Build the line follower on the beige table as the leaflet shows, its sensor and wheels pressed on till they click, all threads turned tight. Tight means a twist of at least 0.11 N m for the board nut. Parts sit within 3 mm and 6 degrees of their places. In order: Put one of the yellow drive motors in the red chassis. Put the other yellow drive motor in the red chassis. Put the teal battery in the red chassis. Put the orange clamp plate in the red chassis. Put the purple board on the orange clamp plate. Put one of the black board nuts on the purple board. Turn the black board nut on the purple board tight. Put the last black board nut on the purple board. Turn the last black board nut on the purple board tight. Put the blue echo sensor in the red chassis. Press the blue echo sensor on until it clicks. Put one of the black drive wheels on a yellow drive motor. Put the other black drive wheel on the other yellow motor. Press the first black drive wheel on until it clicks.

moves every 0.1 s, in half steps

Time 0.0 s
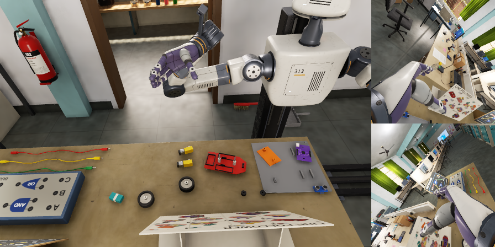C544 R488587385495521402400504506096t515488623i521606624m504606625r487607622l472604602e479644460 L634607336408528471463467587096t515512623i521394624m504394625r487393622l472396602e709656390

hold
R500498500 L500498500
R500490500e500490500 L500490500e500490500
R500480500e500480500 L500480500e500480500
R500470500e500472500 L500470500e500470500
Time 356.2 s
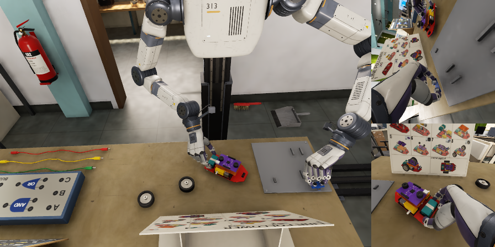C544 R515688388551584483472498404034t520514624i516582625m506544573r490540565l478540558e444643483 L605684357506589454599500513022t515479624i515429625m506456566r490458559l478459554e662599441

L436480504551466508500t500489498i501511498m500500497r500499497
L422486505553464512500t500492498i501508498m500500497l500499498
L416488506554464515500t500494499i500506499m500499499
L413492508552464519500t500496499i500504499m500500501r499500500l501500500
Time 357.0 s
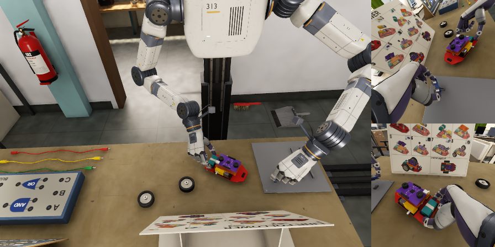C544 R515688388551584483472498404034t520514624i516582625m506544573r490540565l478540558e444643483 L571680363486597521583500556023t515480624i515428625m506456567r490458559l479459554e651606423

L415502511544464533500t501490499i502509499m500499499r500500499l500500499
L421504510541464536500i502510498m500499498r500499498l500499498e468534493
L426506512539466537500i501509498m500500497r500499497e471538502
L439508509535468538500t500493499i500507499m500500498
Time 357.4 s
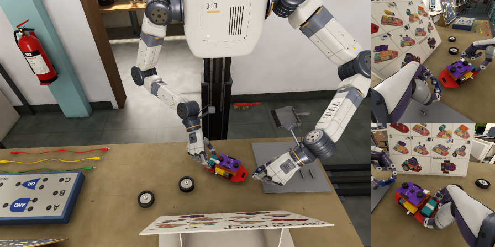C544 R515688388551584483472498404034t520514624i516582625m506544573r490540565l478540558e444643483 L555680367457581540567499574022t515480624i515429625m506456564r490457557l478459552e644613421

L449508508532468537500t500495499i500505499r500500499
L464508506525472532500t500496499i500504499m500500502r500501501l501501501
L477508504519480526500t500497499i500504499m500500503r500501503l501501502
L489508501509488516500m500501504r500501504l501501503
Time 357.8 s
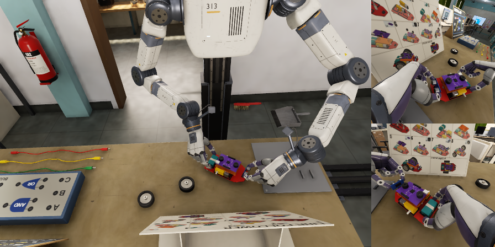C544 R515688388551584483472498404034t520514624i516582625m506544573r490540565l478540558e444643483 L548681368435563543554499584023t515480624i515429625m506456566r490458559l479460553e640621426

L495504498504494507500t501493499i501506499
Lt501488498i502510498m500500499r500500499l500499500
Lt501486498i502512498l500499498
Lt501487498m500500497r500499497
Lt501489499m500499497r500499497l500499498
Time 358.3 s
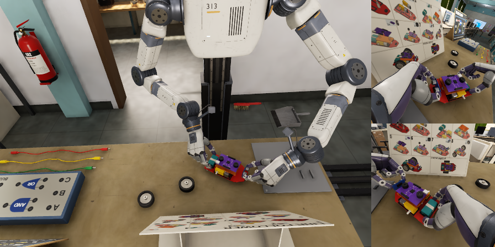C544 R515688388551584483472498404034t520514624i516582625m506544573r490540565l478540558e444643483 L547681368433562542553499585021t515479624i515429625m506456566r490458558l478459553e639622427

Lt501491499i501510498
Lt500495499i500506499l500500499
L498504497499500498500t500496499i500504499m500500501r500500501l501501500
L498508497496500497500t500497499i500503499m500501503r500501502l501501502
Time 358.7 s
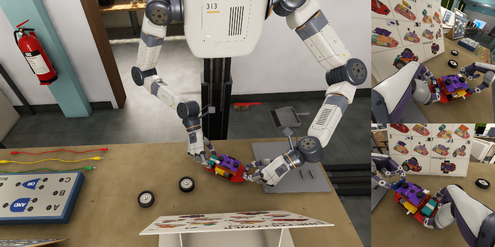C544 R515688388551584483472498404034t520514624i516582625m506544573r490540565l478540558e444643483 L547681368434562542553500585023t515480624i515429625m506455563r490458557l478459552e639622427

L498510497m500501504r500501503l501501503
L499512498m500501504r500501503
L499512498t501492499i501508499m500500502
L500512500t501487498i502512498m500500499r500499499l500500499
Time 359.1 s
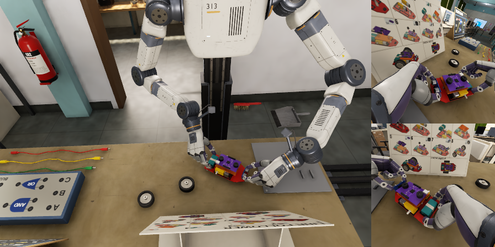C544 R515688388551584483472498404034t520514624i516582625m506544573r490540565l478540558e444643483 L547683368434563541553500585023t515480624i515429625m506456568r490459560l479460554e639623427

L499508498t501486498i502513498m500500497r500499498l500499498
L499506498t500488498i501512498r500499497
Lt500490498i501510498m500500497l500499498
Lt499493499i500507499m500499498r499499498
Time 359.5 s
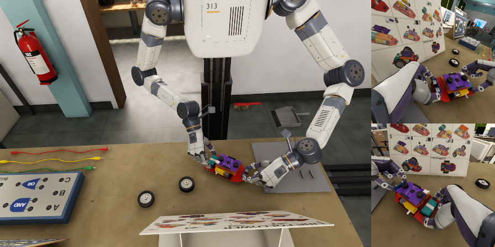C544 R515688388551584483472498404034t520514624i516582625m506544573r490540565l478540558e444643483 L547684368434563541553501585022t516479624i515429625m506456564r490458557l478458552e638624428

Lt499495499i500505499m500499499
Lt499496499i500504499m500500501r500500501l500501501
Lt499497500i501503500m500500503r500501502l501501502
Lm500501504r500501503l501501503
Lt499494499i500505499
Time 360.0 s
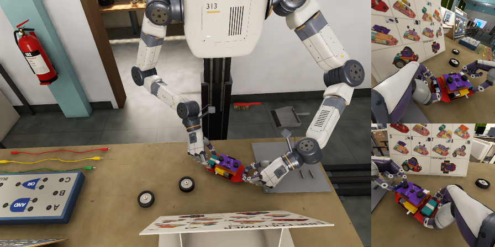C544 R515688388551584483472498404034t520514624i516582625m506544573r490540565l478540558e444643483 L547684368434563541553501585023t516480625i516429626m506456567r490458559l479460554e638624428

Lt500497499i500502499m500500499r501500500l499500500
Lt500501500i499500500r500500498l500500498
Lt500503500i500497500
Lt500505500i500495500m500500499l500500499
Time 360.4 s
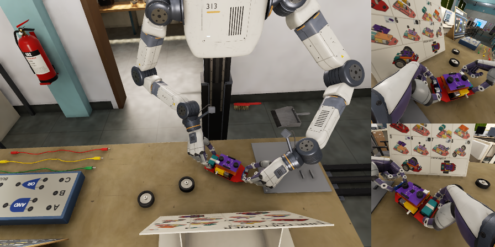C544 R515688388551584483472498404034t520514624i516582625m506544573r490540565l478540558e444643483 L547684368434563541553500585026t516482624i515427626m506456565r490458558l478460553e638624428

hold
Lt500502500i500496500m500500501r500500501l500500501
Lt499500500m500501505r500502503
Lm500500506r500503504l501502503
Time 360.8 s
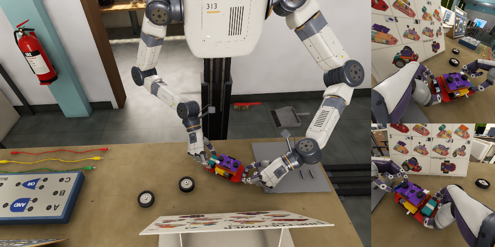C544 R515688388551584483472498404034t520514624i516582625m506544573r490540565l478540558e444643483 L547684368434563541553500585031t516485624i515422625m506456567r490459559l478460553e638624428

Lm500500506r500501505l501502503
L501500497m500500504r500500504l501502503
Lm500500503r500499504l500500502
L501498497r500500502l501500502
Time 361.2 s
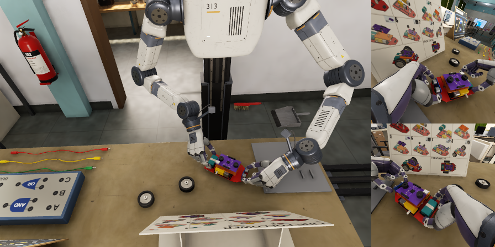C544 R515688388551584483472498404034t520514624i516582625m506544573r490540565l478540558e444643483 L547684368434563541553500585030t515485624i515422625m506457573r490460565l479462557e638624428

L499490498495500491500r500500502
L497478499487500477500l500500502
L496468500481500467500e536430459
L496466500479502466500e534416446
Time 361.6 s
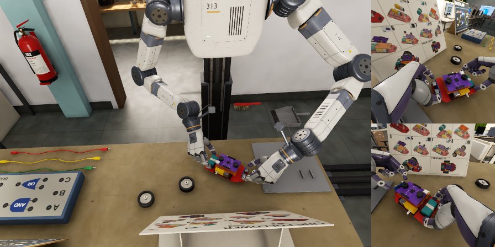C544 R515688388551584483472498404034t520514624i516582625m506544573r490540565l478540558e444643483 L547680368445576535553500585030t515485624i515422625m506456574r490460566l478462559e643616424

L496470500481502470500l500499501e522428453
L497482499487500482500e510460474
hold
hold
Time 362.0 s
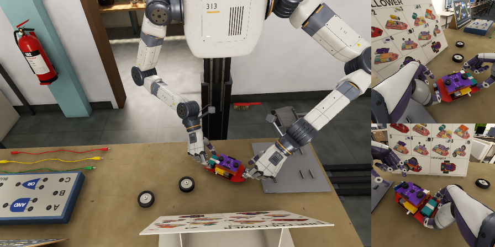C544 R515688388551584483472498404034t520514624i516582625m506544573r490540565l478540558e444643483 L547677368454584529553500585030t515485624i515422625m506456574r490460566l478461560e646607418

hold
L497502499497500495500t500492500i500508500
L496500500492500486500t500488500i500512500
L494500501490500483500t500488500i500512500
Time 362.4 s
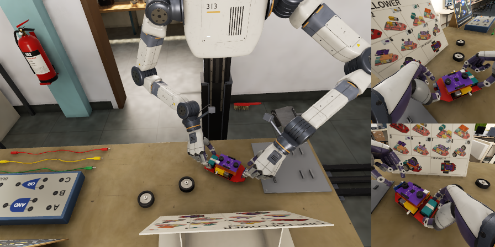C544 R515688388551584483472498404034t520514624i516582625m506544573r490540565l478540558e443643483 L547677368459587526553500585018t515476624i515430626m506456574r490460566l478461560e645607418

L494500501489500481500t500490500i501512500
L495502503489500481500t500490500i501511500
L494500501487500482500t499491500i500506500
L494502501488500484500t500497500i500504500
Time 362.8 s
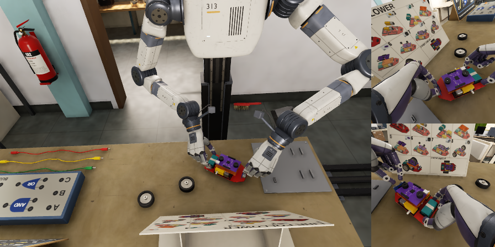C544 R515688388551584483472498404034t520514624i516582625m506544573r490540565l478540558e444643483 L546677369470594519553500585001t515465624i516441626m506456574r490460566l478461560e644610418

L494502501488500484500t500499500
L493502504489502481500t501497499i501507499r500499499l501500499
L494500501489500481500t500498500i500501500r500499500l501500500
L494500501490500483500
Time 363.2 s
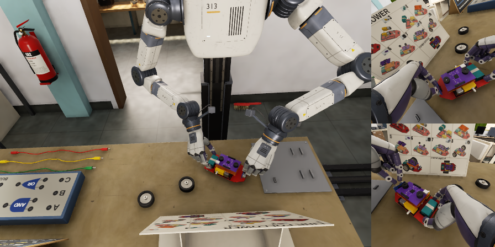C544 R515688388551584483472498404034t520514624i516582625m506544573r490540565l478540558e444643483 L545677369482598512553500585000t515463624i516445625m506456574r490460566l479461559e642612418

L494502501488500484500
L494502501487500482500i500499500
L495502503489500481500
L492502502489500481500
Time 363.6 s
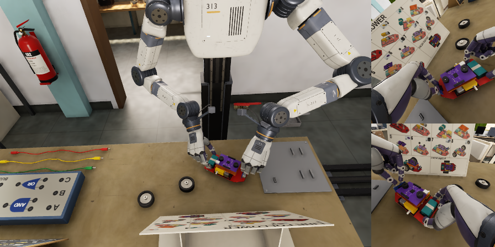C544 R515688388551584483472498404034t520514624i516582625m506544573r490540565l478540558e444643483 L545678370494600504554500584000t515464624i516443626m506456574r490459566l479461560e639615417

L494502501490500483500
L496502500494500490500
hold
hold
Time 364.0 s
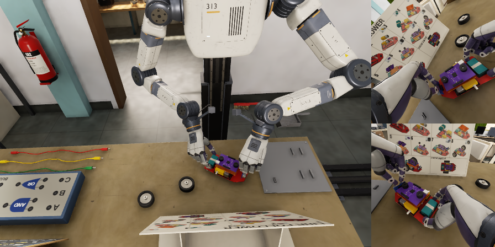C544 R515688388551584483472498404034t520514624i516582625m506544573r490540565l478540558e444643483 L544678370500600500553500584000t515464624i516443626m506456574r490459566l479461560e636617416

L499508498499502498500
L499514498
L500516500
L502512499
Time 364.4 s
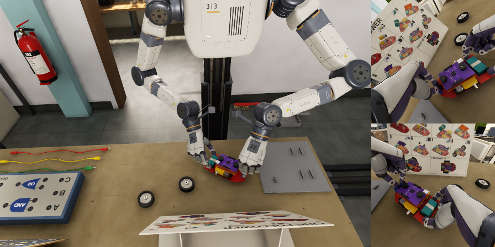C544 R515688388551584483472498404034t520514624i516582625m506544573r490540565l478540558e444643483 L544679370501600499554500584000t515464624i516443626m506456574r490459566l479461560e636617417

L502510499
L501514497
L499516498
L502518499
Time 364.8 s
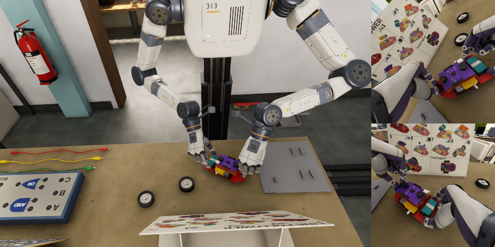C544 R515688388551584483472497404034t520515624i516583625m506544573r490540565l478540558e444643483 L544679370500600499554501584000t515464624i516444625m506456574r490459566l479461560e636617417

L502522499t500499500
L502524499i500498500e497502499
Lt500498500
hold
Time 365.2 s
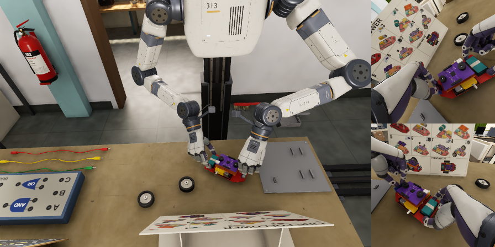C544 R515688388551584483472497404033t520515624i516583625m506544573r490540565l478540558e444643483 L544680370500600499554500584000t514463624i516443625m506456574r490459566l479461560e635617416

hold
Lt501499500i499499501
hold
Lt502499500
hold
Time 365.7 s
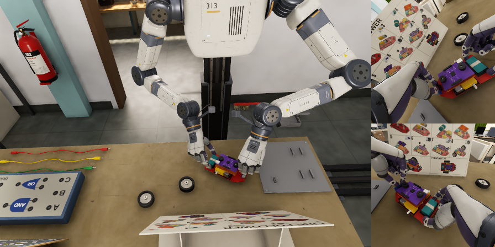C544 R515688388551584483472497404033t520515624i516583625m506544573r490540565l478540558e444643483 L544680370500600499554500584000t514463624i516444626m506456574r490459566l479461560e635617416

hold
R498512501t497500500i499499500 L503518498t503499500
R498506501t500499500i500499500 L503512498i499498500
R498500501t500497500i500502500 L503506498
R498492501504498503500t500495500i500504500 L503496498499500498500t503499500
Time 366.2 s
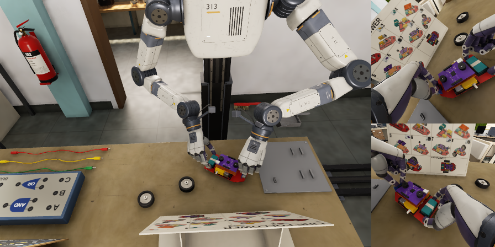C544 R515688389550585484472499404035t520514624i517584625m506544573r490540565l478540558e443643483 L544680370501600500554500584000t515463624i516443625m506456574r490459566l479461560e636617416

R498476497505494509500t499488500i499511500 L507474501495502498500
R495462491505486518500t497489500i499509500m500500501l500500501 L517452506490504499500t501500500i500499500
R490464483507474533500t496492500i499505500r500500501 L548446519478510498500t499501500i500501500
R483474473508466546500i499500500 L577454530469514499500
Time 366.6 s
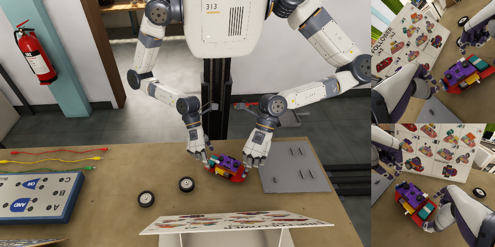C544 R513682387538592493484499401051t517502624i515593625m506544574r490540566l478540559e440643476 L550671372502599490558507581000t516463624i516442626m506456574r490459566l479461560e641614418

R475482464505460554500t498499500l501499500 L601468540465518499500
R473488460505456557500 L610480541463518500500t499500500e597438603
R467494459500456557500 L609492542463518500500e589432608
R465498458496456558500t499500500 L601498541466516501500
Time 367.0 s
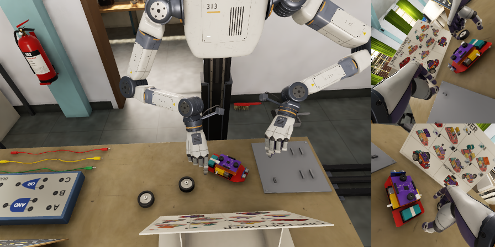C544 R506680379501600499513499401052t516502624i515593625m506544574r490540566l479539559e436641456 L571667378500594465567526570000t515463624i516443626m506456574r490459566l479461560e659603438

R463502459490458556500 L579504534470514501500
R463502459486458556500 L555508524476514502500
R465506462482458554500e479476454 L527508512485510502500
R465508467478458551500 L512506505
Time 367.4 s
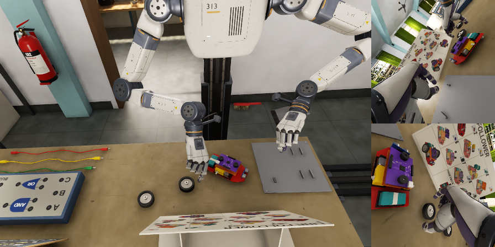C544 R498680371466593484541500409052t515502624i515593625m506544574r490540566l479539559e433637445 L580667382495588453572536560000t515463624i516443626m506456574r490459566l479461560e666595451

R470512471475458549500
R475516480474462544500
R483522487477470533500 L500500500
R492526493484480521500
